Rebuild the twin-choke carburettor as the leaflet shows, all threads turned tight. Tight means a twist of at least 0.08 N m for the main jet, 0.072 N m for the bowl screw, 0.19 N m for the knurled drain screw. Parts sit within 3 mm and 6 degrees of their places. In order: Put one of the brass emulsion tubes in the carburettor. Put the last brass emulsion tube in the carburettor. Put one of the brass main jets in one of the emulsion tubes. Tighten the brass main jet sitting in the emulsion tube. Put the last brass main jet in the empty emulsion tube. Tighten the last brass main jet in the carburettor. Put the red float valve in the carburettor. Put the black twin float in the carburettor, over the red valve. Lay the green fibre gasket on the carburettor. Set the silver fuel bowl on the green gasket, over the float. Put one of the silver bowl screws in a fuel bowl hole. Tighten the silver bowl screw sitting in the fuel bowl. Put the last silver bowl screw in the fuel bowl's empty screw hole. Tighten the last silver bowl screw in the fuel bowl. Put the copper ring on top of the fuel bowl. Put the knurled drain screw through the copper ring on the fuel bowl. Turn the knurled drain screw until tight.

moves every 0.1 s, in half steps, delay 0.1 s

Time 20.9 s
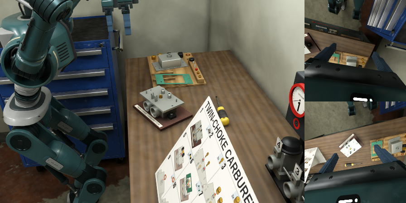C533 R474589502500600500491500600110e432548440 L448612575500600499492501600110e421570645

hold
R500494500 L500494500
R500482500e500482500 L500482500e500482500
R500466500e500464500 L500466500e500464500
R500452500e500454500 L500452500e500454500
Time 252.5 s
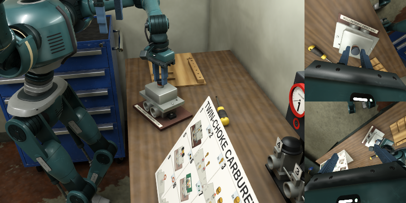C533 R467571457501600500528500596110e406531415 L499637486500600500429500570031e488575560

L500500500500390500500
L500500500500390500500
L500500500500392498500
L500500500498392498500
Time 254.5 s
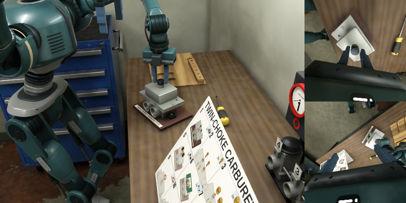C533 R467571457501600500528500596110e406531415 L499637486500600500595500468031e484562557

hold
hold
hold
L502500500500508500500
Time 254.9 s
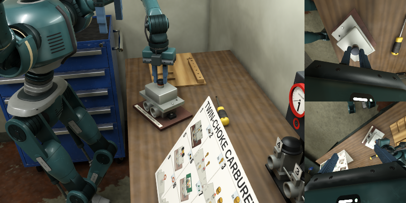C533 R467571457501600500528500596110e406531415 L499637486500600500595500468024e484562557

L502500500500546500500
L502500500500586502500
L502500500500604502500
L502500500500608502500
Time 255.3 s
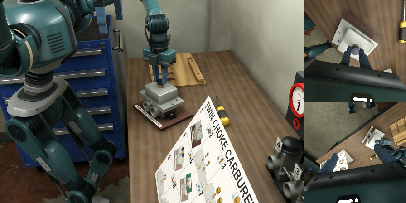C533 R467571457501600500528500596110e406531415 L499637486500600500574500433024e485564558

L502500500502610500500
L502500500502610500500
L502500500502608500500
L502500500502608502500
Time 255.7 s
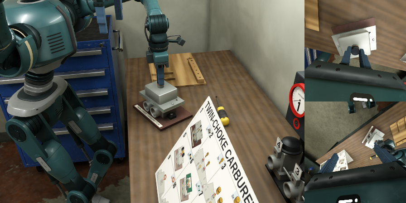C533 R467571457501600500528500596110e406531415 L499637486500600500494500400024e486568560

L502500500502612502500
L502500500502610500500e502508500
L502500500500610500500
L502500500500608500500
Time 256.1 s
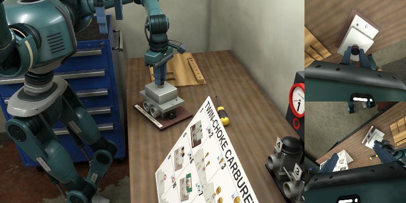C533 R467571457501600500528500596110e406530415 L499637486500600500430500429024e487571560

L502500500502608500500
L500500500502608502500
L500500500502610502500
L500502500500610502500
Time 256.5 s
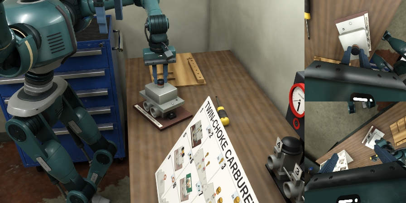C533 R467571457501600500528500596110e406530415 L499637486500600500400500500024e487573560

L500502500500608502500e502508502
L500502500500608502500
L500502500502608502500
L500502500502608502500
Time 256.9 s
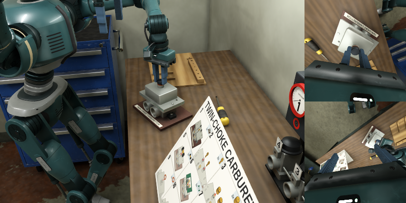C533 R467571457501600500528500596110e406530415 L499637486501600499439501579024e488576561

L500502500502608502500
L500500500502608502500
L500500500502610502500
L500500500502608502500e500502496
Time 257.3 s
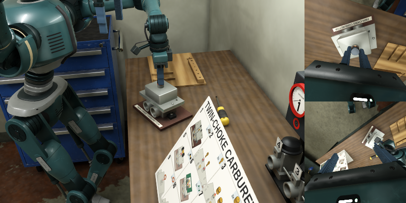C533 R467571457500600500528500596110e406530415 L499637486500600499504501600024e488577561

L500500500502608502500
L500500500502608500500
L500500500502610500500
L500500500502602500500
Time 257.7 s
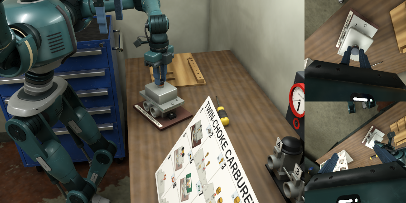C533 R467571457501600500528500596110e406530415 L499637486500600499574501567024e488579561

L500500500502566500500
hold
hold
hold
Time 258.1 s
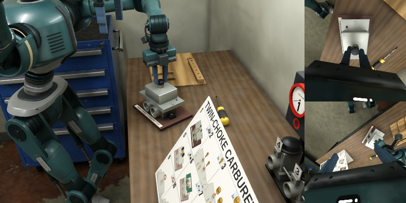C533 R467571457501600500528500596110e406530415 L499637486500600500594500534024e488580561

L500500500500500500510
L500500500500500500507
hold
hold
L500500500500476500500
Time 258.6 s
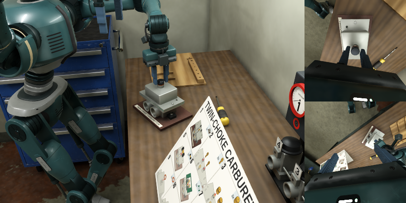C533 R467571457501600500528500596110e406530415 L499637486500600499594500534031e488580561

L500500500500434498500
L500500500500402498500
L500500500500392498500e498488498
L500500500500392500500
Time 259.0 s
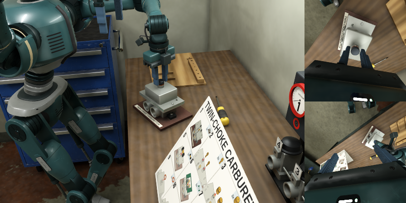C533 R467571457501600500528500596110e406530415 L499637486500600500572500569031e488579561

L500500500498392500500
L500500500498390498500
L502500500500390498500
L500500500500392500500
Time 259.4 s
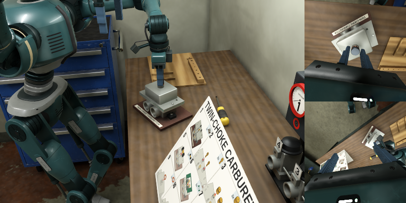C533 R467571457500600500528500596110e406530415 L499637486500600500501500600031e488577561

L500500500500390500500e498488500
L500500500500392498500
L500498500498392498500
L500500500498392498500
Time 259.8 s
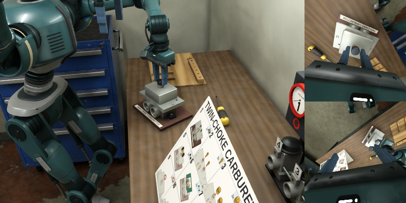C533 R467571457501600500528500596110e406530415 L499637486500600500429500570031e488575560

L502500500500392498500
L500500500500390498500
L500500500498390498500e496482500
L500500500498392500500
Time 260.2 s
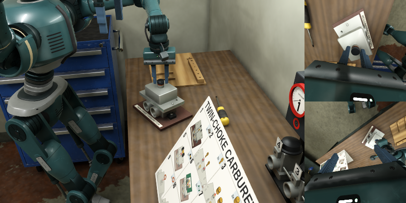C533 R467571457500600500528500596110e406530415 L499637486500600500400500498031e487574560

L500500500500392500500
L500500500500392498500
L500500500500392498500
L500498500498390498500
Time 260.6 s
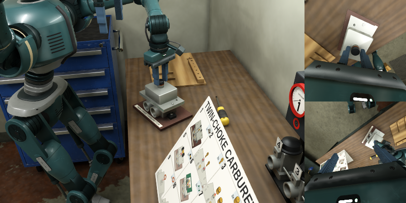C533 R467571457501600500528500596110e406530415 L499637486500600500439500420031e487570560

L500498500498390498500
L500500500500392500500
L498500500500394500500
L500500500500392498500e494482494
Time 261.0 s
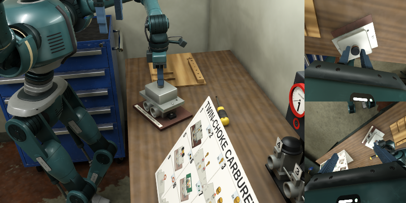C533 R467571457501600500528500596110e406530415 L499637486500600500515500401031e486568559

L500500500498392498500
L500500498498390500500
L500500500498390500500
L500500500500414500500
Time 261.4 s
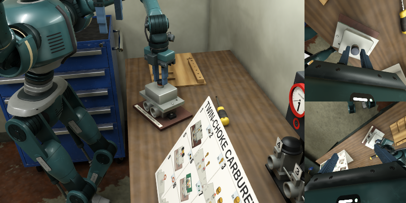C533 R467571457501600500528500596110e406530415 L499637486500600500575500434031e485565558

L500498500500458500500
hold
hold
L500502500500500500469
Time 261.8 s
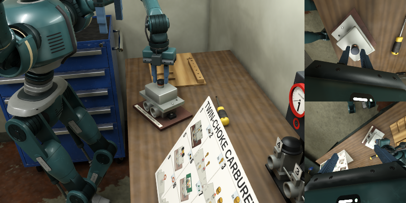C533 R467571457500600500528500596110e406530415 L499637486500600500595500468031e484563558

hold
hold
L502500500
L502500500500524500500
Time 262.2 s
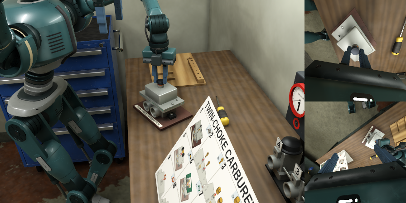C533 R467571457501600500528500596110e406530415 L499637486500600500595500468025e484563558

L502500500500566500500
L502500500500598500500e504508502
L502500500502610500500
L502500500502610500500
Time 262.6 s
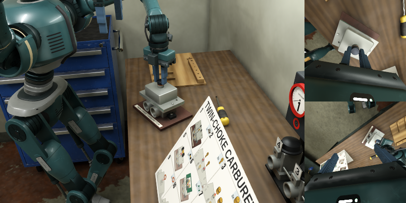C533 R467571457501600500528500596110e406530415 L499637486500600500567500425025e485565558

L502500500502608502500
L502500500502610502500
L502500500502610502500
L502500500500610500500
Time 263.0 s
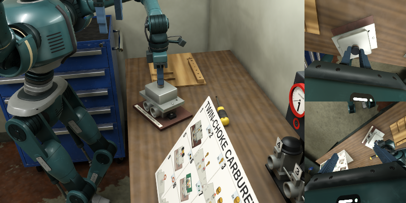C533 R467571457501600500528500596110e406530415 L499637486500600500494500400025e486568559

L502500500500610500500
L502500500502612500500
L502500500502610502500
L502500500502608502500
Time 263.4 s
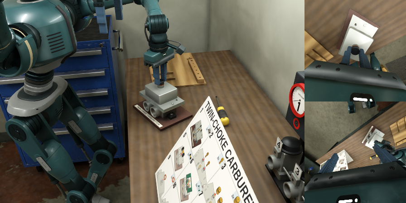C533 R467571457501600500528500596110e406530415 L499637486500600500423500436025e487571560

L502500498500608500500
L502500498500610502500
L500500498500610502500e500504500
L500500500500610502500
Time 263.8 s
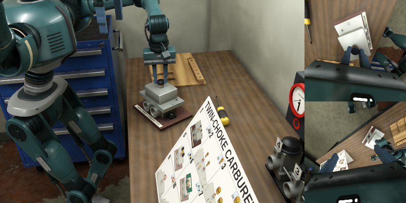C533 R467571457501600500528500596110e406530415 L499637486500600500400500510025e488574560

L500500500500610502500
L500500500500610502500
L500500500502608502500
L500500500502608502500
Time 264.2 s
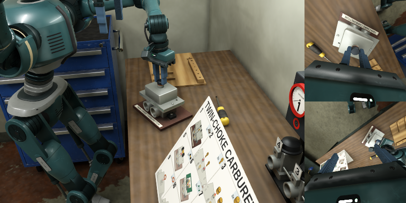C533 R467571457501600500528500596110e406531415 L499637486501600499438501578024e488575561

L500500500502610502500
L500500500502608502500
L500500500502608502500
L500500500504610502500
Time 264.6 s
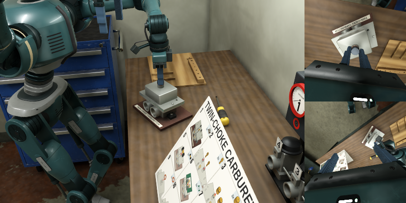C533 R467571457501600500528500596110e406531415 L499637486500600499513501599024e488578561

L500500500502610502500e500502494
L500500500502608500500
L500500500502610500500
L500500500502586500500
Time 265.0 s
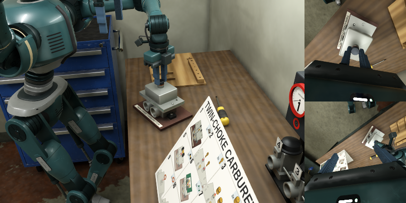C533 R467571457501600500528500596110e406530415 L499637486500600500580500560024e488579561

L500500500500544500500
hold
hold
L500500500500500500510
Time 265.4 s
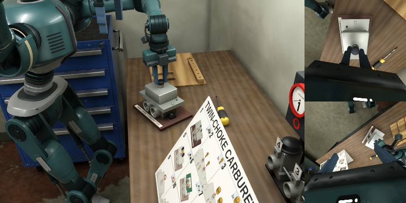C533 R467571457500600500528500596110e406530415 L499637486500600500594500534024e488580561

L500500500500500500506
hold
hold
L500500500500492500500
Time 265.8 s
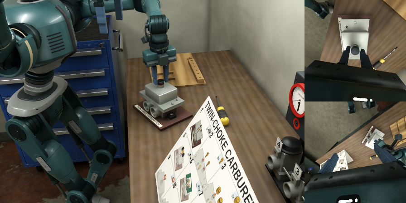C533 R467571457501600500528500596110e406530415 L499637486500600500594500534030e488580561

L500500500500456500500
L500500500500416498500
L500500500500396498500
L500500500500392498500e498488500
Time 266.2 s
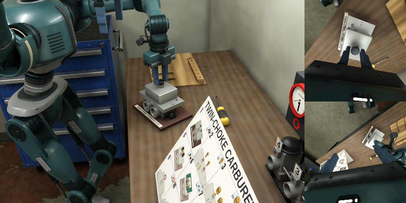C533 R467571457501600500528500596110e406530415 L499637486500600500565500576030e488579561

L500500500498392500500
L500500500498390500500
L500500500500390498500
L500500500500392498500
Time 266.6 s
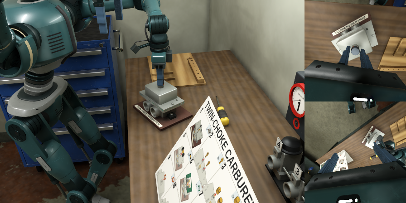C533 R467571457500600500528500596110e406530415 L499637486500600500501500600030e488578561

L500500500500392498500
L502500502498390498500
L500500500498392498500e498486500
L500500500498390500500
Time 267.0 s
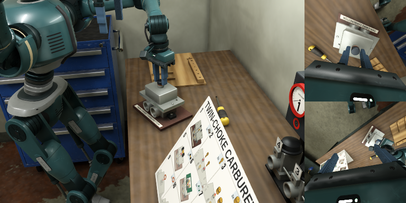C533 R467571457501600500528500596110e406530415 L499637486500600500429500570030e488576560

L500500500500392500500
L500498500500390498500
L500498500500392498500
L500500500498390498500
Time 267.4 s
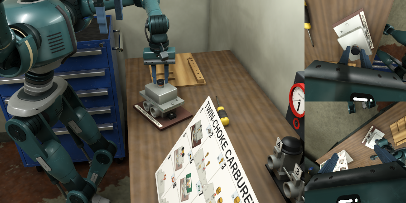C533 R467571457500600500528500596110e406530415 L499637486500600500400500497030e487574560

L500502500498392498500e498488500
L500500500498390500500
L500498500500390500500
L500500500500390498500
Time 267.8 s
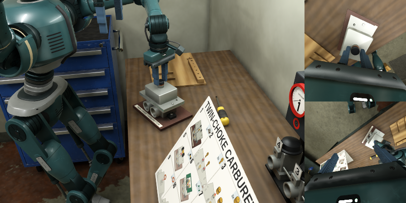C533 R467571457501600500528500596110e406530415 L499637486500600500432500427030e487572560

L500500500500392498500e494482496
L500500500498392500500
L500498498498390498500
L500500500500392498500
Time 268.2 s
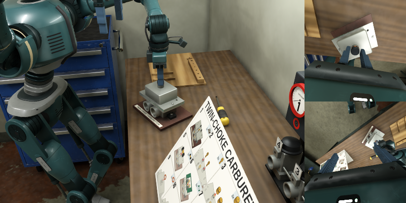C533 R467571457501600500528500596110e406531415 L499637486500600499506499400030e486569560

L500500500500392500500
L500500500498390500500
L500500500500392498500
L500498500500398500500e493478492
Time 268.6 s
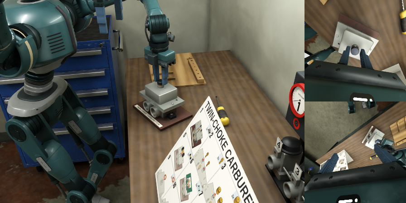C533 R467571457501600500528500596110e406531415 L499637486500600500582500442030e485565558

L500500500500436500500
L500500500500476500500
hold
L500500500500500500469
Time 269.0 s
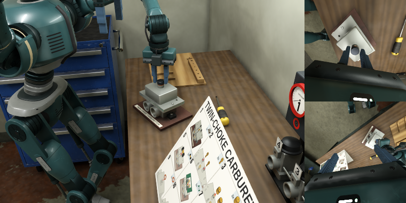C533 R467571457500600500528500596110e406530415 L499637486500600500595500468030e484563558

hold
hold
hold
L502500498500508500500
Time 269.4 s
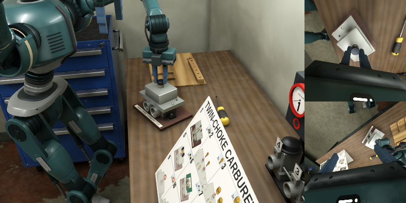C533 R467571457501600500528500596110e406530415 L499637486500600500595500468024e484563558

L502500498500546500500
L502500498500586500500
L502500500500606502500
L502500500500610502500
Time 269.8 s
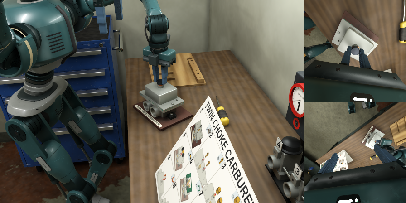C533 R467571457501600500528500596110e406530415 L499637486500600500574500433024e485564558

L502500500502608502500
L502500500502610500500
L502500500502610500500
L500500500502610500500
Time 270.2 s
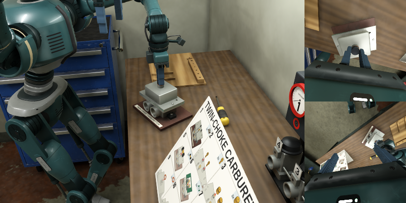C533 R467571457501600500528500596110e406530415 L499637486500600500503500400024e486568559

L500500500502610502500
L500500500502610502500
L500500500502608500500
L500500500500608500500
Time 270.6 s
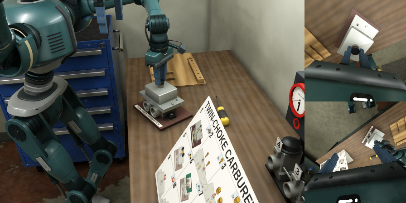C533 R467571457501600500528500596110e406530415 L499637486500600500430500429024e487572560

L500500500500608500500e502506500
L500500500502608500500
L500500500502610502500
L500500500502608502500
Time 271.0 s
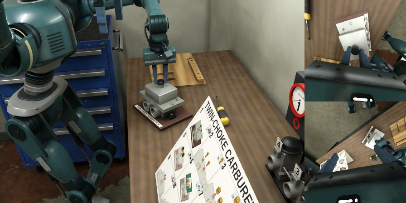C533 R467571457501600500528500596110e406530415 L499637486500600500400500500024e488573560

L500500500500610502500
L500500500500608502500
L500500500500608502500
L500500500502610502500
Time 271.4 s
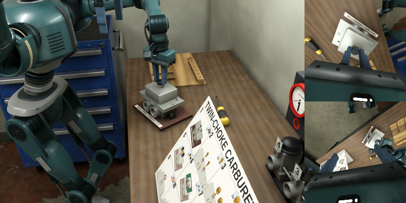C533 R467571457501600500528500596110e406530415 L499637486500600500431501572024e488576561

L500500500502610502500
L500500500502610502500e500504496
L500500500502608502500
L500500500502608500500
